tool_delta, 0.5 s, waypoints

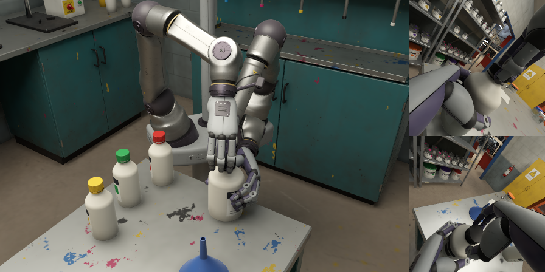R 46 556 781, -2 100 1, -10 1 -99, 51, tips 17 18 137, 26 86 138, 6 85 138, -15 85 134. L 38 646 771, -75 26 -61, -63 0 77, 78, tips 17 -5 137, 27 -100 138, 6 -99 138, -16 -100 133. Camera 725, -1 53 85, 100 1 0

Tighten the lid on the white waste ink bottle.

R500500500500501408499t500500500i500499500m500500500r500500500 L500500500501500501486t502462495i499518501m500512499r500506500
